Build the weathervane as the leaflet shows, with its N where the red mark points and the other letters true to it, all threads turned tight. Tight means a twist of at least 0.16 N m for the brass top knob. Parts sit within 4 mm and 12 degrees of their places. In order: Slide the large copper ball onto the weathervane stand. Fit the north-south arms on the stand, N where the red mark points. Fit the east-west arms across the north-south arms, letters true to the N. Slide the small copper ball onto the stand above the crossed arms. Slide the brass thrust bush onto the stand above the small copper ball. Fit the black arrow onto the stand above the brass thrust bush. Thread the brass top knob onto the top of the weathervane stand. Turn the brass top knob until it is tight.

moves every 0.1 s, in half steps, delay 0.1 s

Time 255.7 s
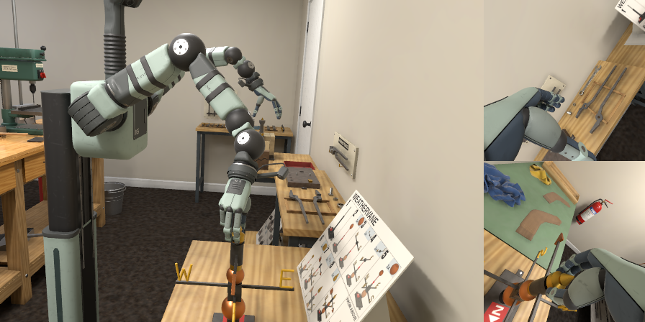C513 R503583441501600501460501408021t515522605i520557605m504555605r491536547e466491497 L527542635500600500402500521081t513510603i518411604m503411605r489410602e438491664

R493498499501602502500
R493500499501602502500
R494498501500602500500
R494498501500602500500t501523492i499489497m500491496
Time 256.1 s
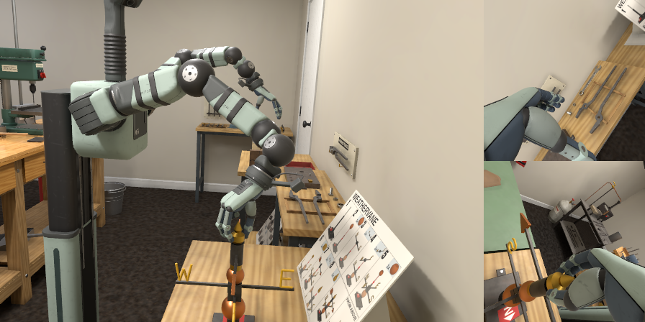C513 R503583441501600500407501464021t513521605i519556605m505554605r491537547e472506489 L527542635500600500402500521081t513510603i518411604m503411605r489410602e438491664

R496498500500600500500e497568439
R496498500501570502500
R493498499501528502500
hold
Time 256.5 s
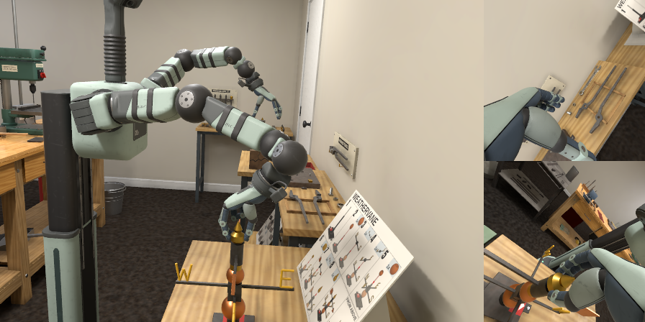C513 R503583441501600499405501531021t511521604i520555605m505555605r491537547e472519478 L527541635500600500402500521081t513510603i518411604m503411605r489410602e438491664

hold
Rt504521494i499491498m500491497
Rt502510498i499496499m500496499
Rt500499500i499500500m499500500
Ri500501500m500501500
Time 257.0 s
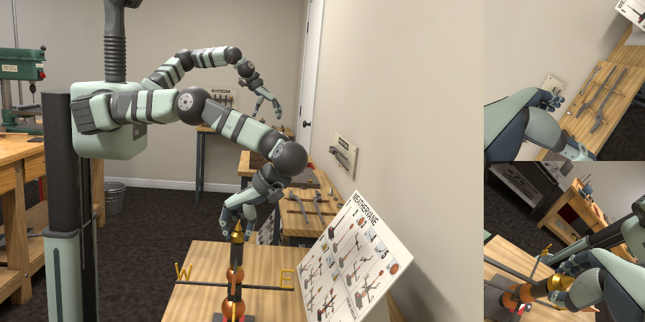C513 R503583441501600499406501534022t510520604i520555605m505555605r491537547e472520478 L527541635500600500402500521081t513510603i518411604m503411605r489410602e438491664

hold
Rt500501500i500501500m500501500
Rt500500499i500502500m500502500
Rt501496500i500506500m500506500r500499501
Rt502494500i500507500m501508500r500498505
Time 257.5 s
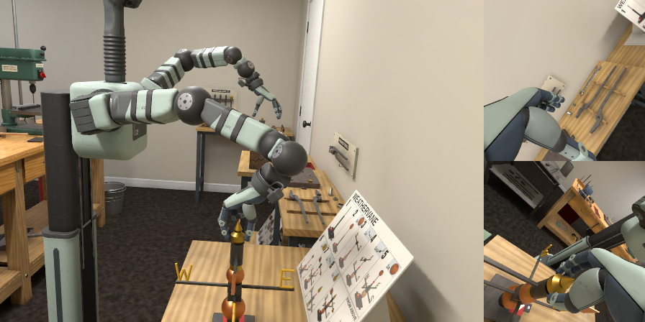C513 R503583441501600499406501533027t510517604i520557605m504557605r491537547e472520478 L527541635500600500402500521081t513510603i518411604m503411605r489410602e438491664

Rt503496500i500506500r500497505
Rr500498506
Rt501501500r500499504
Rr500500503
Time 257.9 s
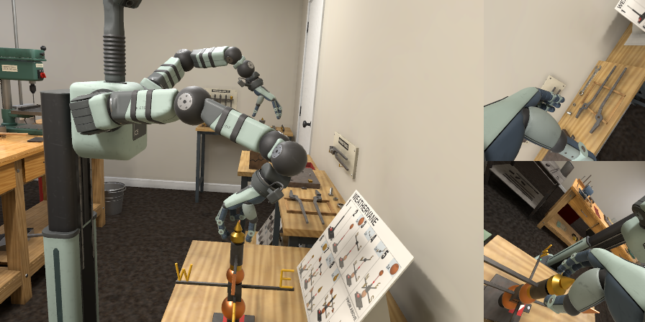C513 R503583441501600499406501533038t512513604i520564605m505564605r491534552e472520478 L527541635500600500402500521081t513510603i518411604m503411605r489410602e438491664

R496500502502470499500
R496500502502426499500r500500501
R496496502499404498500
R495496503499398498500
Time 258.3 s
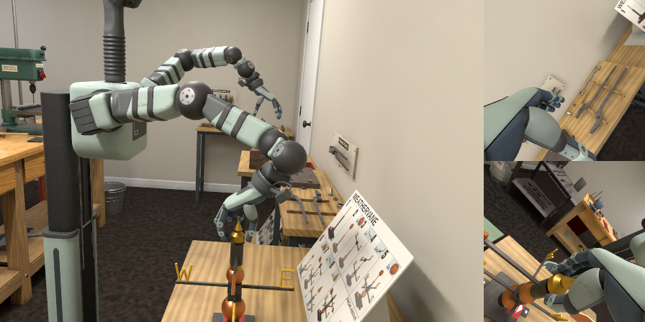C513 R503583440501600500400501507038t512514604i520564605m505565605r491534555e473515482 L527541634500600500402500521081t513510603i518411604m503411605r489410602e438491664

R495498503500398500500
R496498500500398500500
R496500497499400498500
R496500497501400497500e475442539
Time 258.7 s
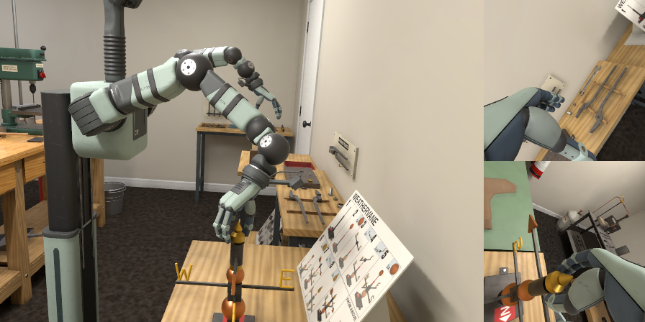C513 R503583441501600501425501434038t512514604i520564605m505565605r491533555e470499494 L527541635500600500402500521081t513510603i518411604m503411605r489410602e438491664

R497500499502398499500
R497500499500398500500
R497500499499400498500
R499500498501400497500
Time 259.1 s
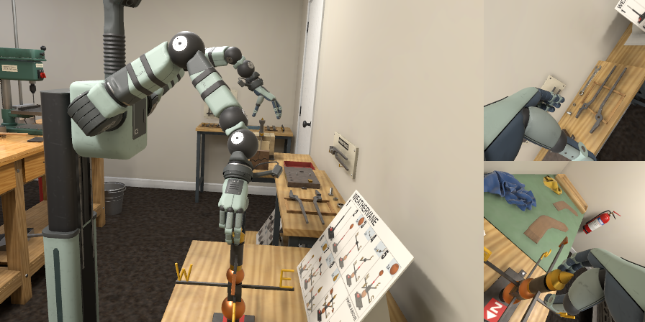C513 R503583441500600501493501400038t512514604i520564605m505565605r491533555e463487501 L526541635500600500402500521081t513510603i518411604m503411605r489410602e438491664

R499500498502398499500
R499500498502398499500
R499500498502398499500
R501498497501398497500
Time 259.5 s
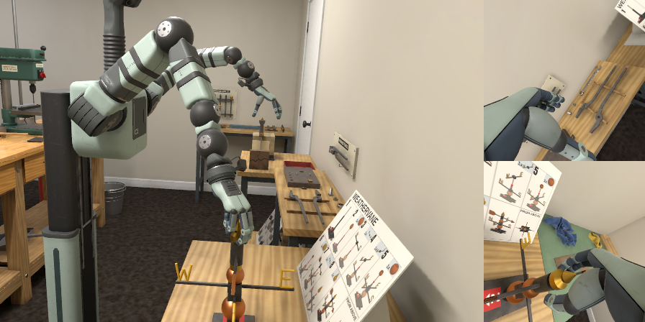C513 R503583441499600501564502423038t512514604i520565605m505565605r491533555e457480492 L527541635500600500402500521081t513510603i518411604m503411605r489410602e438491664

R502498499501398497500
R500498500502398499500
R500498500502396499500
R500498500501396497500
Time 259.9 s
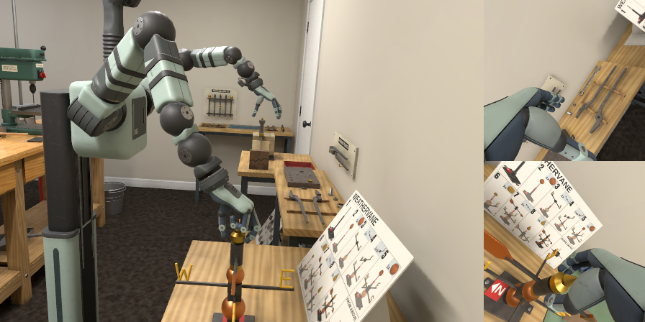C513 R503583441498600501599502490038t512514604i520565605m505565605r491533555e450481472 L526541635500600500402500521081t513510603i518411604m503411605r489410602e438491664

R498498501501396497500
R498498501501398497500
R499498503501398497500
R497500504502398499500t500501500i500499500m500499500
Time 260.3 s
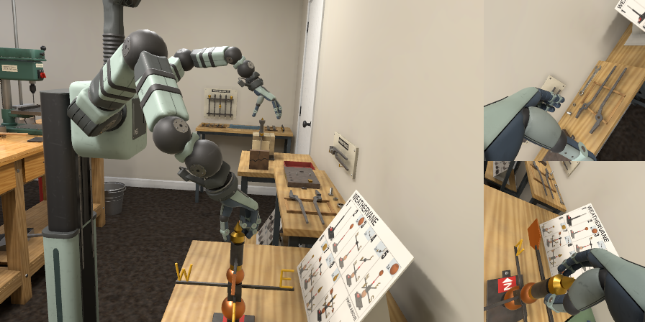C513 R503583441499600500570501571038t512514604i520565605m505565605r491533555e449498455 L527541635500600500402500521081t513510603i518411604m503411605r489410602e438491664

R496500502500408500500t500504500i500496500m500495500
R496498497497424499500t500501500i500492500m500492500e495586462
R496496497497434499500i500490500m500490500
R496492502500454500500t500498500i500495500m500494500
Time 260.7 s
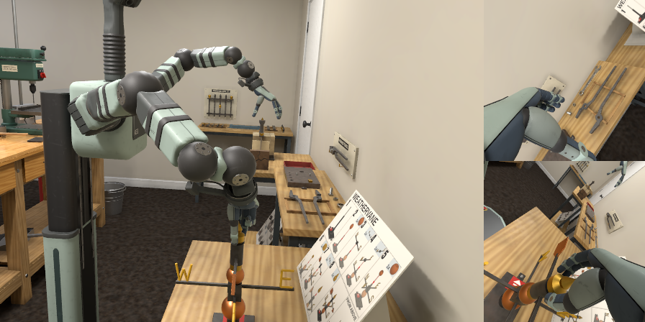C513 R503584441499600498518502598032t512516604i520561605m505561606r491533555e449514447 L527541634500600500402500521081t513510603i518411604m503411605r489410602e438491664

Ri500494500m500494500
R497498504500514500500t500504499i500497499m500498498
R496500502500542500500t501513498i499494498m500495497r500501499
R496500502500558500500t502520496i498491497m500492496r500500497
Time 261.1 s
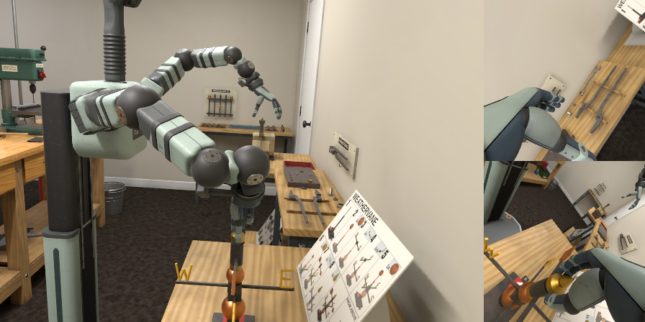C513 R503583441499600498507502600026t512516604i520555606m505555605r491533555e449517446 L527541635500600500402500521081t513510603i518411604m503411605r489410602e438491664

R497498504501566502500t502521495i498490497m499489496
R497496504501578502500i498489497r500500498
R497498504500588500500t502514497i499493498m500491497r500500498
R496498502497594499500t503516496i499493498m500491497r500500498e511422562
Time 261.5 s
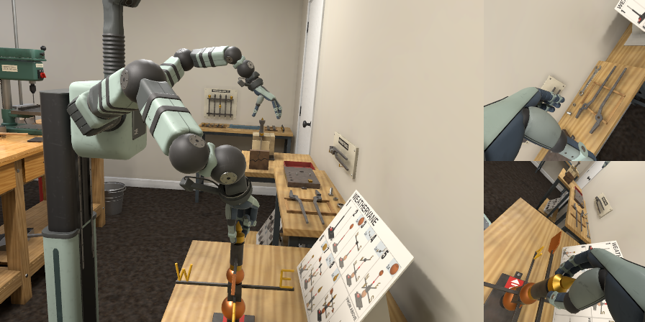C513 R503583441498600500557501582022t511519604i519553605m505554605r491534552e451499456 L527541634500600500402500521081t513510603i518411604m503411605r489410602e438491664

R496498500498600501500r500500498
R494498501499602503500t504518495i499492497m499490496r500501498
R494500501499602503500t504520494i499490497m500488495r500501498
R492500502499602503500t504520494r500501498
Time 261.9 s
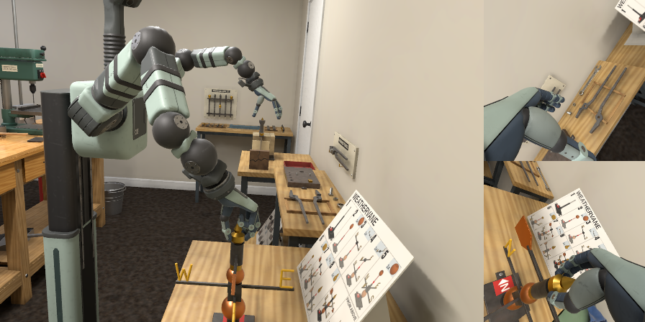C513 R504583441498600500598502520022t511520604i520554605m505555605r491534550e452485470 L527542635500600500402500521081t513510603i518411604m503411605r489410602e438491664

R490500503499602503500i498489496m500487494r500501498
R490502503501602502500i498488496m499486494
R490502503501602502500
R490502503499602503500
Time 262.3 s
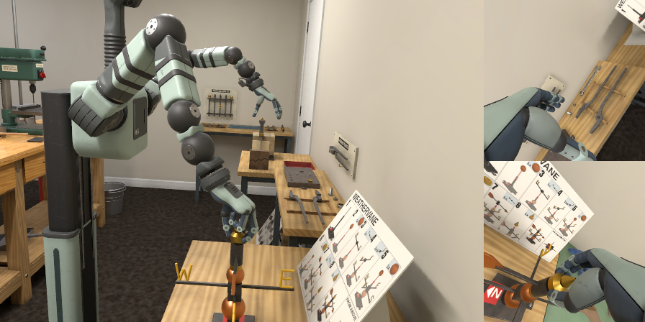C513 R504583440499600501589501454022t512521604i521555605m506556606r491535548e455480484 L527542635500600500402500521081t513510603i518411604m503411605r489410602e438491664

R490502503499604503500
R490502503499604503500
R490500503501604502500
R490500503501604502500
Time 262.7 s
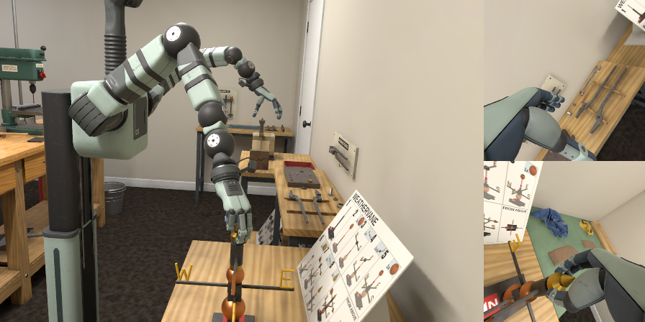C513 R504583440501600501522501402022t515521604i521555605m505555605r491536547e462485502 L527542635500600500402500521081t513510603i518411604m503411605r489410602e438491664

R491500504501604502500
R493500504501604502500
R493500504501606502500
R493500504501606502500t498521494m499489495r500501499
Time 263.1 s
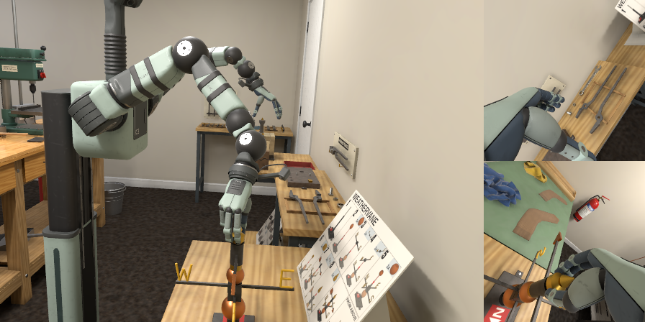C513 R504583440502600500456501410022t515519604i521554605m505554605r491536547e467492500 L527541635500600500402500521081t513510603i518411604m503411605r489410602e438491664

R496500504503604501500
R496500504503604501500
R496500504503604501500
R496500504502604499500e504572436
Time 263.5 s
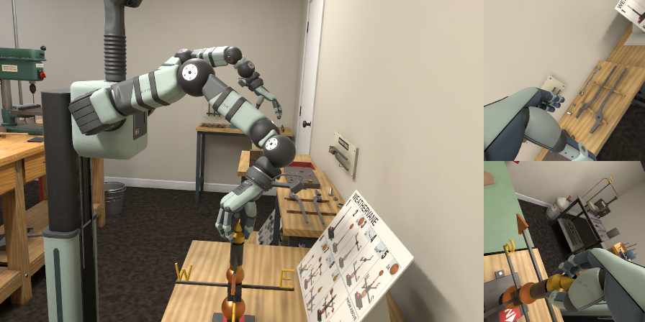C513 R503583440501600499402501478022t512519604i521552605m505553605r491536546e473510486 L527541635500600500402500521081t513510603i518411604m503411605r489410602e438491664

R498500505502596499500i498491497m500490496
R497498504503558501500t501515496i498495498m500493497
R497498504502520499500t503515496m500492497
R498498505500504500500t505517496i499494498m500490496
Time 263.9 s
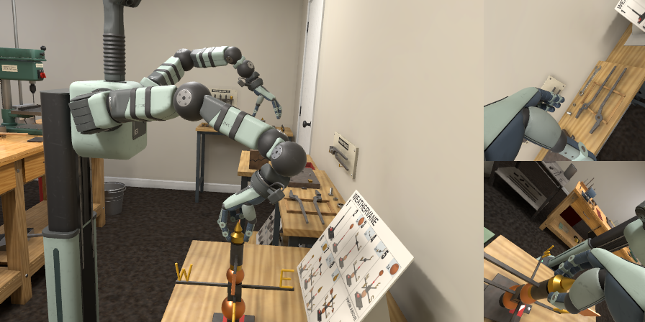C513 R503583440501600499405501532022t509519604i520552605m505555605r491536546e472518477 L526541634500600500402500521081t513510603i518411604m503411605r489410602e438491664

Rt506519495i499492498m500489496
R497498504t506522494i498491497m500488495
Rt504516496i498493498m499491496
Rt501505499i499498499m499497499
Rt500499500i501500500m499500500
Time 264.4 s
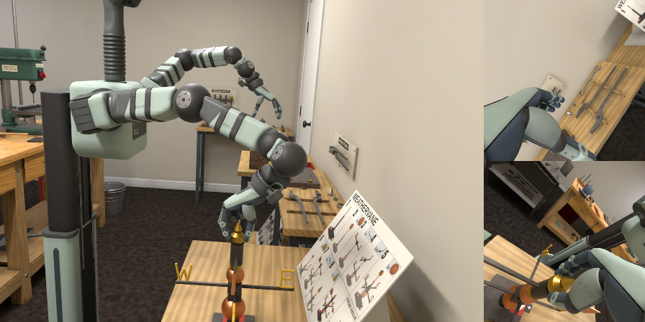C513 R503583440501600499406501533022t510519604i520553605m505555605r491536546e472518477 L527541635500600500402500521081t513510603i518411604m503411605r489410602e438491664

Ri500501500m500501500
Rt500499500i500501500
Ri500501500m500501500
Rt500497500i500503500m500503500
Rt501494500i500510500m500508500r500499503
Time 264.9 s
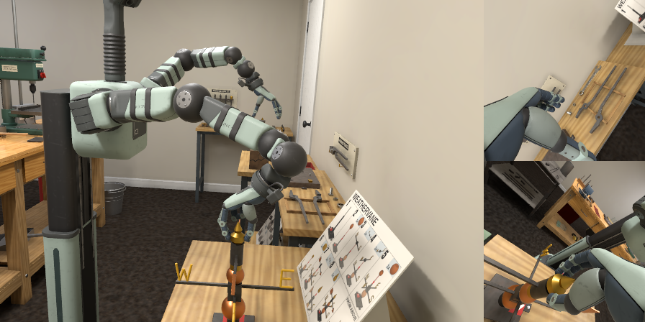C513 R503583441501600499406501533027t510517604i521555605m505557606r491536546e472518477 L527541635500600500402500521081t513510603i518411604m503411605r489410602e438491664

Rt502495500i499511500r500498505
Rt502498500i499507500r500498506
Rt502501501r500499505
Rr500499504
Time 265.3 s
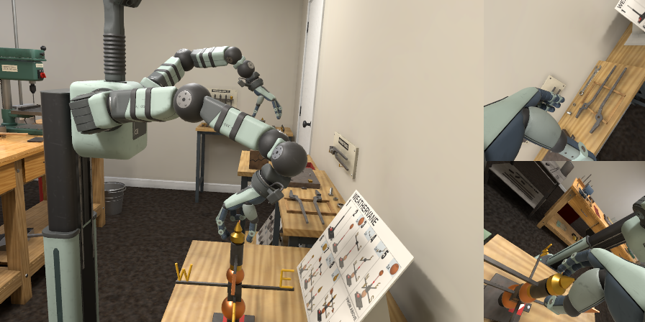C513 R503583441501600499406501533040t512512604i520565605m505564606r491534552e472518477 L527541635500600500402500521081t513510603i518411604m503411605r489410602e438491664

R496500500500494500500t501502500
R496500502500464500500r500500502
R496498502499432498500
R496498502501416497500
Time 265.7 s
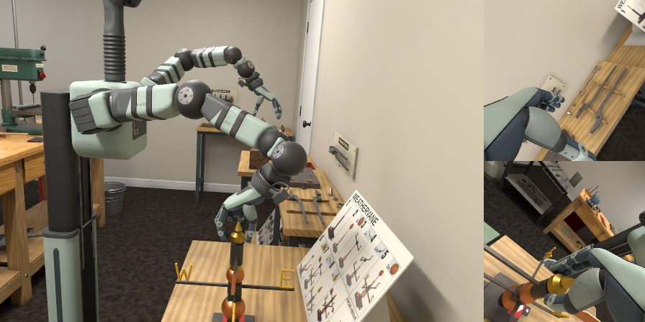C513 R503584441501600500401501515038t512514604i520565605m505565606r491534555e472516479 L527541635500600500402500521081t513510603i518411604m503411605r489410602e438491664

R496498502500414500500
R496498502500416500500
R496498500500422500500
R496498497500452500500
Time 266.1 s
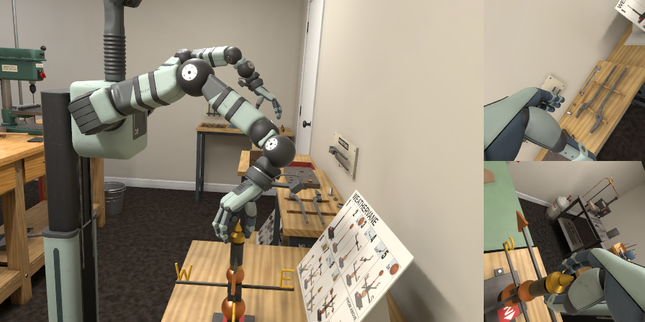C513 R503583441501600501412501452038t512514604i520565605m505565606r491534555e472504490 L527541635500600500402500521081t513510603i518411604m503411605r489410602e438491664

hold
hold
R499500498499500498500
hold
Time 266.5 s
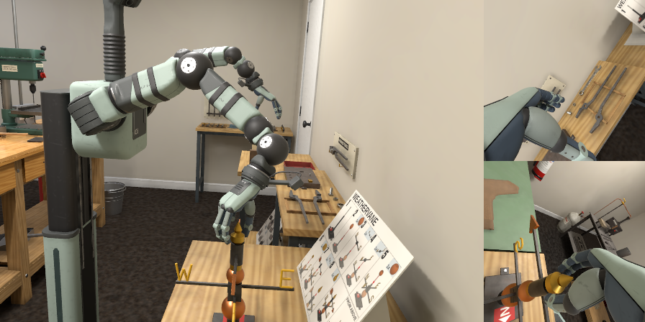C513 R503583441501600501420501440038t512514604i520565605m505565606r491534555e470500494 L527541635500600500402500521081t513510603i518411604m503411605r489410602e438491664

hold
hold
hold
R496500497
hold
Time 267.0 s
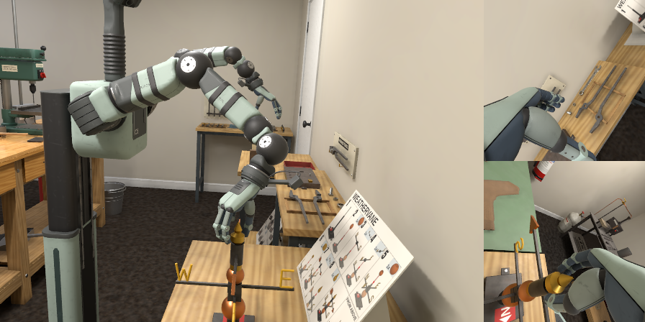C513 R503583441501600500420501440038t512514604i520565605m505565606r491534555e470500494 L526541635500600500402500521081t513510603i518411604m503411605r489410602e438491664

R496500497
hold
R497500499
hold
R500498500
R504496498499500503500
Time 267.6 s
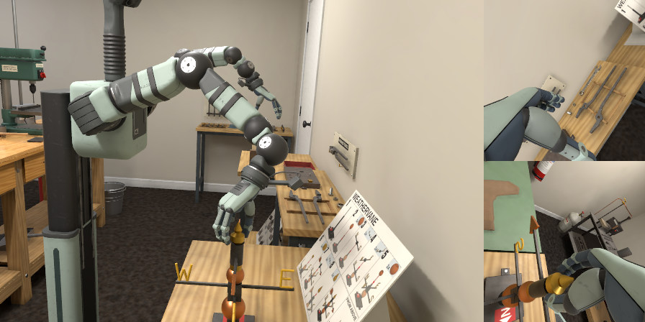C513 R503583440501600500420501440038t512514604i520565605m505565606r491534555e470500494 L527541635500600500402500521081t513510603i518411604m503411605r489410602e438491664

R504496500t500503500i500497500m500496500
Rt500507500i500493500m500492500
Rt500510500i500490500m500490500
Rt500510500i500489500m500494500
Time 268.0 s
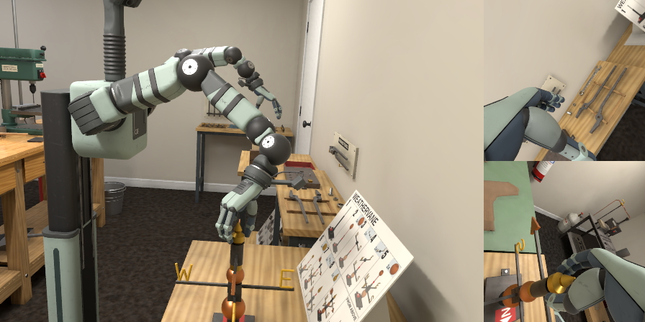C513 R504583441500600500420500440032t513517604i520562605m505561606r491534555e471501494 L527541635500600500402500521081t513510603i518411604m503411605r489410602e438491664

Rt500501500i500497500m500499499
Rt501510497i499495498m500493497r500500499
R499500498t503523492i498489496m499488495r500500497
Rt504532486i498484494m499484493
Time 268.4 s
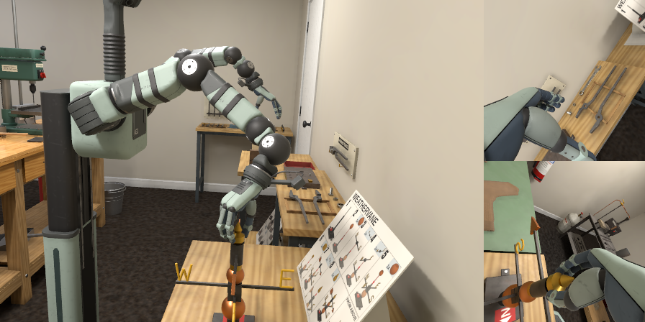C513 R504583441500600500420500440024t512520605i520557606m505557605r491534555e471501494 L526541635500600500402500521081t513510603i518411604m503411605r489410602e438491664

R499498498500510500500
R499498498500530500500t504531486i498483494m500483493r500500498
R496498497500542500500r500500498
R497498499500546500500r500500498
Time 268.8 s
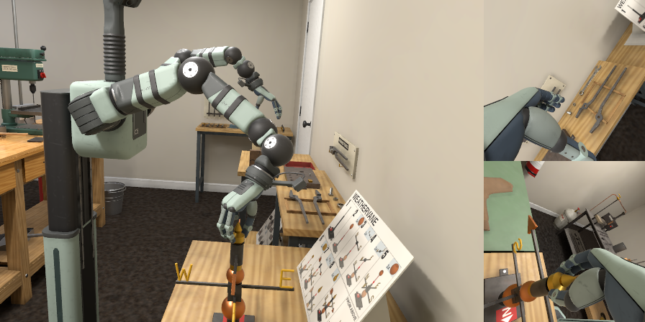C513 R504583441500600500414500449021t510523604i520557605m505556605r491534552e472504493 L526541635500600500402500521081t513510603i518411604m503411605r489410602e438491664

R497498499500536500500t509531487m499482492r500500498
R498498501500516500500
R496498502t512531487i498485495r500501498
hold
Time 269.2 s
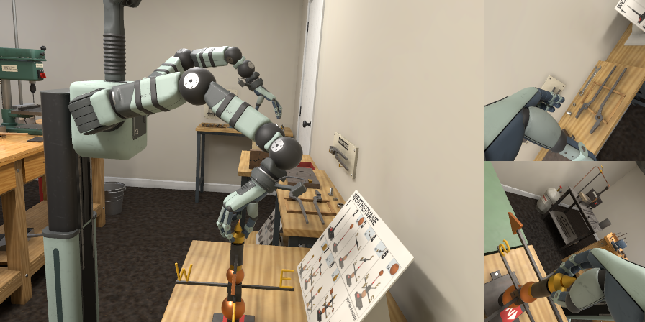C513 R504583440499600500404499471020t507523604i520555605m504557606r491534550e473509489 L527541635500600500402500521081t513510603i518411604m503411605r489410602e438491664

hold
Rt512531486r500501498
R498498501500504500500
R498498501500516500500
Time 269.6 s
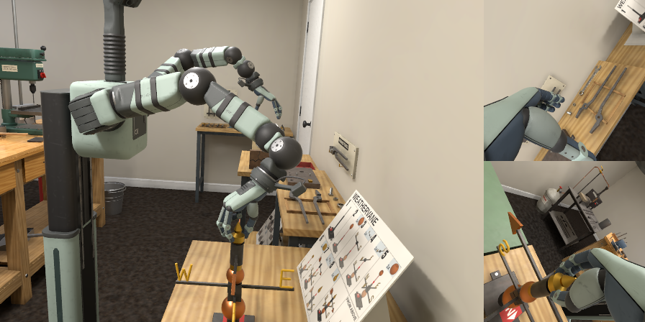C513 R504583440499600500404499471021t508523604i520556605m504557606r491536548e473509489 L527541635500600500402500521081t513510603i518411604m503411605r489410602e438491664

R498498501499524498500
R498498501499518498500t513531486i497483494
R498498501500508500500
hold
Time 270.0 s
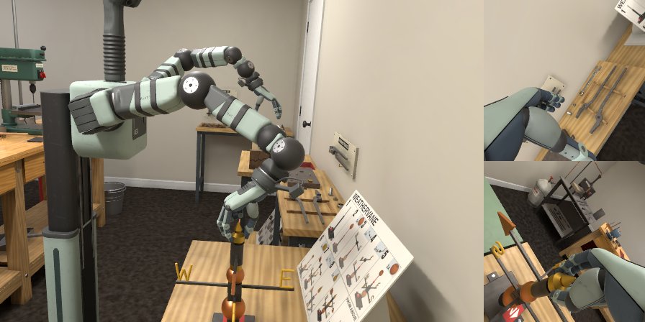C513 R504583440500600500402499482021t509523604i520556605m504557606r491536547e473512487 L526541635500600500402500521081t513510603i518411604m503411605r489410602e438491664

hold
R498498501500514500500
R498498501500526500500
R498498501500520500500t514532486
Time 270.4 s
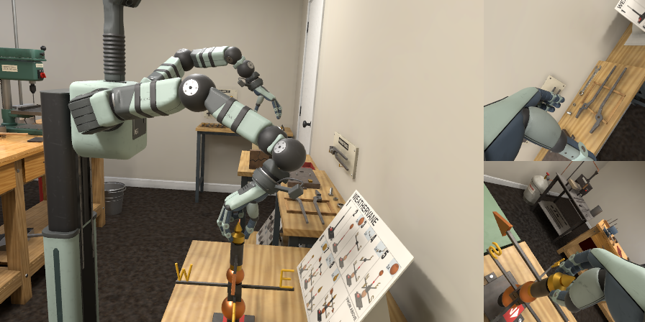C513 R504583440499600500401499489021t509523604i520556605m504557606r491536547e474513486 L526541635500600500402500521081t513510603i518411604m503411605r489410602e438491664

hold
hold
R498498501499516498500
R497498499499528498500
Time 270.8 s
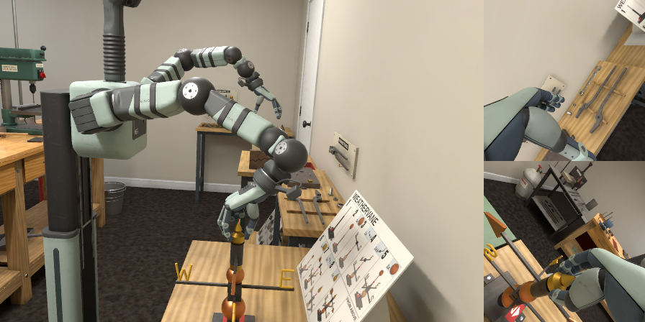C513 R504583441499600500400499498021t510523604i521556605m504557606r491536547e474515484 L526541635500600500402500521081t513510603i518411604m503411605r489410602e438491664

R497498499500520500500
Rt514531485i496481493
hold
hold
R498498496499516498500
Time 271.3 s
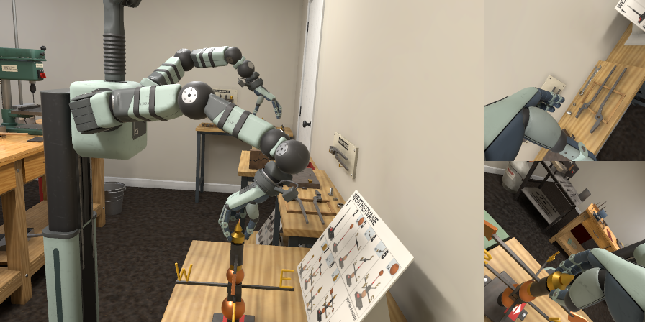C513 R504583441499600500400499506019t509524604i521557605m503555605r491536547e474517483 L526541635500600500402500521081t513510603i518411604m503411605r489410602e438491664

R497498495499528498500
R497498495500522500500t516531485i496480492
hold
Rt509530486
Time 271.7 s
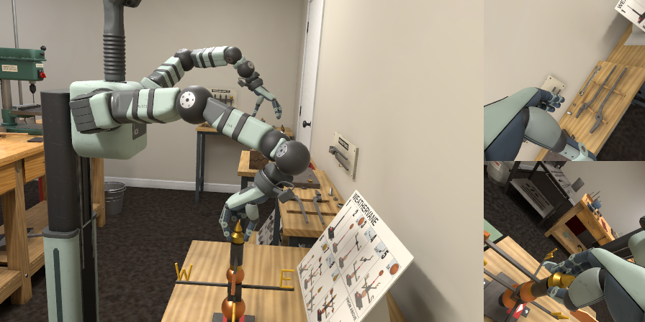C513 R504583440499600500402499519019t515524604i521556605m503556606r491536547e473520480 L526541635500600500402500521081t513510603i518411604m503411605r489410602e438491664

hold
R497498499t506523491i497486495m501486494
Rt502508498i498495499m501495499
Rt500499500i500501500m500501500
hold
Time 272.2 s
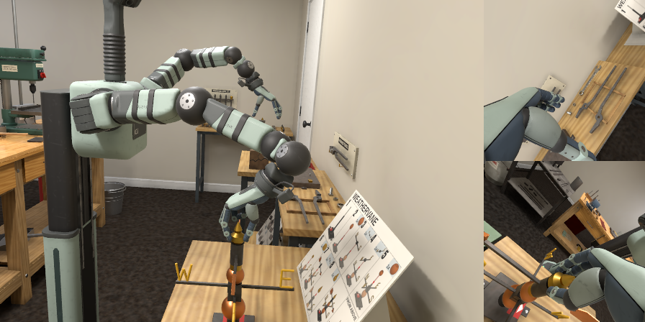C513 R504583440499600500402499519022t515523604i522557605m503558606r491536547e473520480 L527541635500600500402500521081t513510603i518411604m503411605r489410602e438491664

Rt501499500i500501500
Rm500500499
Rt501497500i500502500m500502500
Rt500493500i499506500m501506500r500499502
Rt498492500i499509499m501508499r500498505
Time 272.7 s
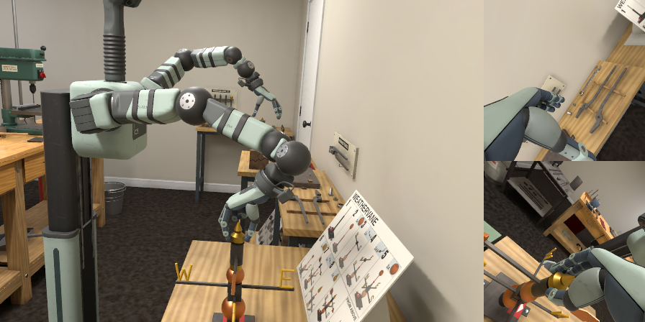C513 R504583440499600500402499520027t516521604i522559606m503560606r491536547e473520480 L527541635500600500402500521081t513510603i518411604m503411605r489410602e438491664

Ri498506499m502505499r500498506
Rt498497500i499501500m502501499
Rr500500504
R496494500t499498500i500501500m501501500
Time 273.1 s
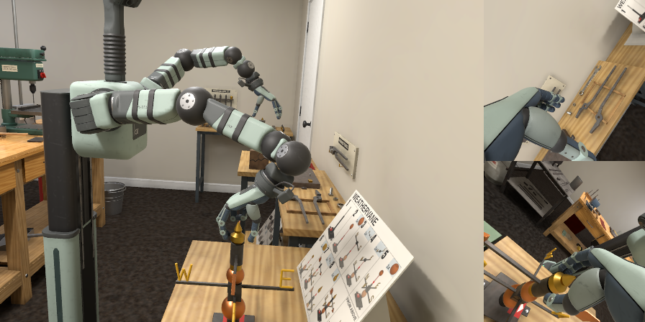C513 R504583440499600500402499520039t513514604i520566605m505566605r491534553e473520480 L527541635500600500402500521081t513510603i518411604m503411605r489410602e438491664

R496476500t499495500i500505500m500505500
R496454504t499491500i500509500m500508500
R492438515500494500500t500489500i500511500m500510500
R487432529502488499500t500488500i500511500m500511500
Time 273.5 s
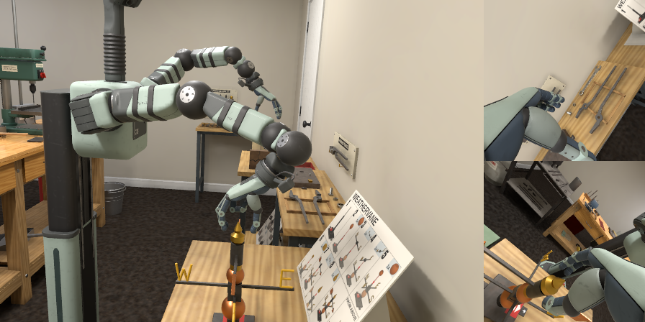C513 R504576441499600500402499519051t512508604i520572605m505571605r491534555e473517480 L527541635500600500402500521081t513510603i518411604m503411605r489410602e438491664

R478446555502480499500t500490500i500509500m500510500e486416554
R468466580500470500500i500506500e478408569
R463480592498464501500
R462486595500462500500
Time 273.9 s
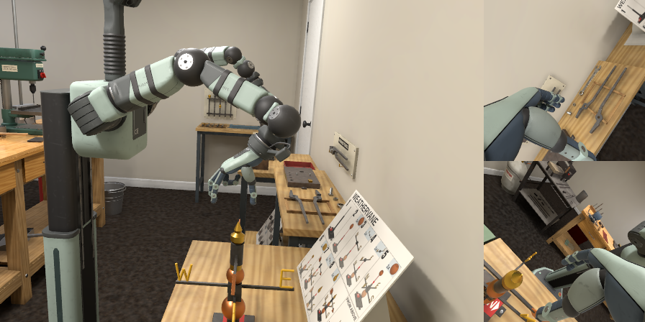C513 R499566454500600500400500501074t512496604i520583605m505582605r491534555e469498492 L526541635500600500402500521081t513510603i518411604m503411605r489410602e438491664

R463488592500462500500
R464488589500464500500
R466490584501466502500
R468490576501470502500
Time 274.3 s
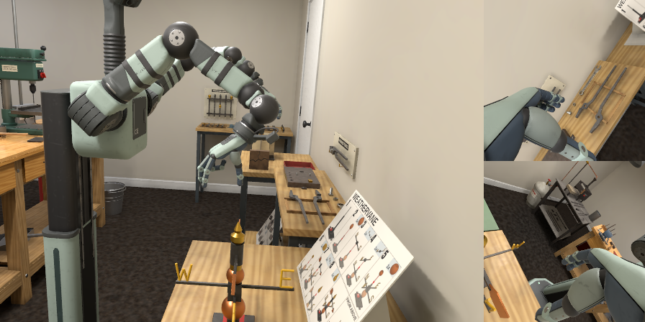C513 R492564475500600499404500472075t512496604i520583605m505583605r491534555e460482503 L527541635500600500402500521081t513510603i518411604m503411605r489410602e438491664

R472492565500474500500
R477492552500478500500
R484494535503484501500
R489496523503490501500
